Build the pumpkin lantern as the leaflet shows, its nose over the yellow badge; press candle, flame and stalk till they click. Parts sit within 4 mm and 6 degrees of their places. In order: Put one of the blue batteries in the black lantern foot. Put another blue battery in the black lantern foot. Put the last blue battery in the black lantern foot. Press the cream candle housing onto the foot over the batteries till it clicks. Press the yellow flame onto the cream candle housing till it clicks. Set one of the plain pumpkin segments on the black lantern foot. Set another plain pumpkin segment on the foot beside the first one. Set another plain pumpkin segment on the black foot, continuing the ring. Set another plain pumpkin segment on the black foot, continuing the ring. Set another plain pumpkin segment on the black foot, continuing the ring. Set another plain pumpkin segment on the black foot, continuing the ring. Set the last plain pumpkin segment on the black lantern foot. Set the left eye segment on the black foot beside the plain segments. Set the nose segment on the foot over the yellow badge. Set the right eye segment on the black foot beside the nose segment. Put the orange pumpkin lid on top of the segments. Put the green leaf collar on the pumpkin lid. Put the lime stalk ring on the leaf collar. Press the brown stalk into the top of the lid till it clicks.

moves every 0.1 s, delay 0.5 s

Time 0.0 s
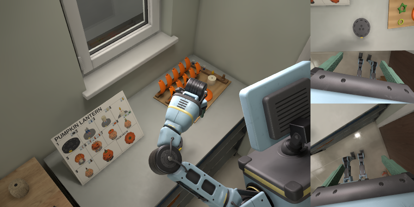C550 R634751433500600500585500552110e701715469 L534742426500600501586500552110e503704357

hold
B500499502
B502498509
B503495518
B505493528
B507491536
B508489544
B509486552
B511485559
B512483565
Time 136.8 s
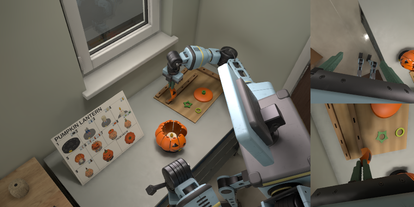C550 R516780515495600501578504438005e592739533 L511742337499600500494500600110e557705278

R504477492
R511479478500497500500
R518483463500493499500
R525489450500489499500
R530494442499486498500
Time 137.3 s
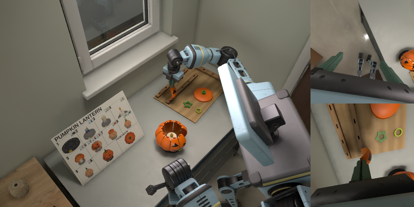C550 R516778515495600501578505438004e592739533 L511742337499600500494500600110e557705278

R533497440499485498500e493495498 Le500500500
R533499439499484498500
R530500438499483498500
R525501436498484498500
R514499436498486498500
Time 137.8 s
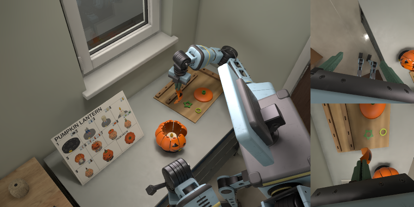C550 R526768497496600502585505448004e591738533 L511742337499600500494500600110e557705278

R504499438499488498500e442492472 Le500500500
R494502445499491499500
R488505455499495500500
R484512469
R482517481
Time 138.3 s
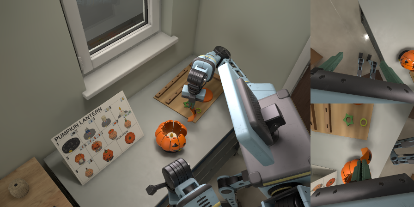C550 R542767464498600500597502475004e581736530 L511741337499600500494500600110e557705278

R485516492
R491511499
R496505501
hold
R500500500
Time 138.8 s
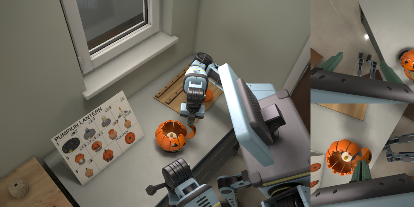C550 R537771440500600500599500486004e554734515 L511742337499600500494500600110e557704278

hold
R499500500
R494502501
R490505501
R489507501
R490509502
R494509501
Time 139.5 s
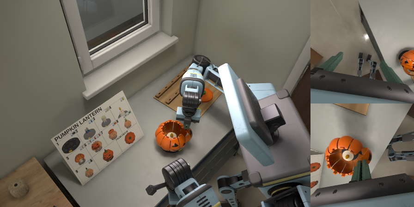C550 R534774439500600499599500485004e552737513 L511742337499600500494500600110e557705278

R498508500
R500505500
hold
hold
hold
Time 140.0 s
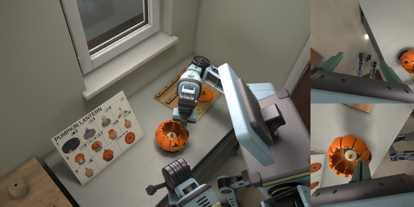C550 R529777440500600499599500485004e552738512 L511742337499600500494500600110e557705278

R500504500
R500509500500500500518
R500507500
hold
hold
R500499500
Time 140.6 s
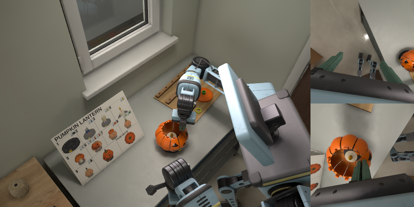C550 R528780440500600499599500485004e552739513 L511742337499600500494500600110e557705278

R500493500
R500485501e500490500
R503480506
R506480514
R512486531
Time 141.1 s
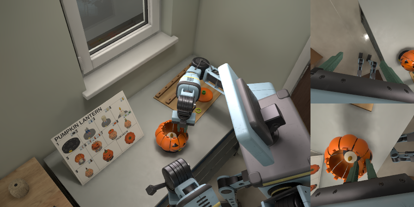C550 R528782440500600499599500485022e552741513 L511742337499600500494500600110e557705278

R517493546500500500524
R522499556
R524505561
R525510562
R525512561
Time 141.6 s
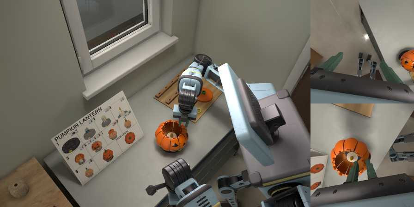C550 R530774444499600499599500486022e554737515 L511742337499600500494500600110e557704278

R526515559
R528517558e575500503
R529516558
R530515557
R530516558
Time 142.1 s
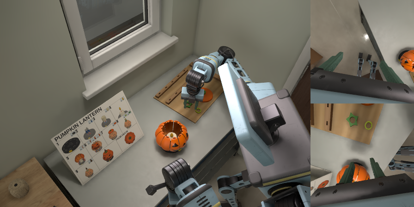C550 R542776475499600499599501485046e588738532 L511742337499600500494500600110e557704278

R530518556e548500485
R527521550e536501486
R522525542e524500489
R515527529e514501493
R507526515e506501497
